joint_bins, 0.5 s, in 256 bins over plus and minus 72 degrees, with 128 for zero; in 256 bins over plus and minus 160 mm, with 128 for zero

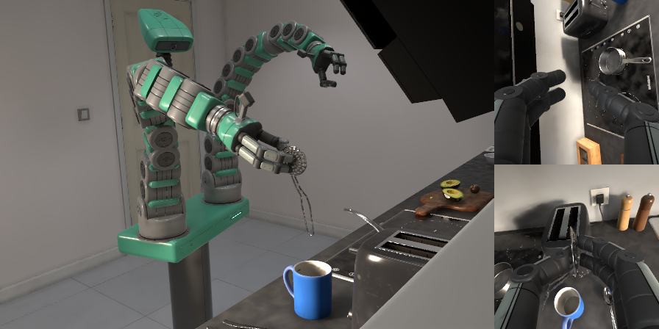R joints 40 9 8 17 46 14 28, 698 -671 329, 91 -10 -41, -17 -98 -13, 0, tips 0 -5 145, 12 7 146, -12 7 146. L joints -32 2 10 17 9 16 -21, 630 -97 464, 57 -66 -49, -46 23 -85, 25, tips 0 21 145, 12 -20 147, -12 -20 147. Camera 988 -1425 493, -44 88 -20, 90 44 -4

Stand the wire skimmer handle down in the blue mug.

122 128 134 129 126 124 110 1 128 128 128 128 128 128 128 128 128 128 128 128 128 128 128 128 50 128 128 128 128 128 128 128 128 128
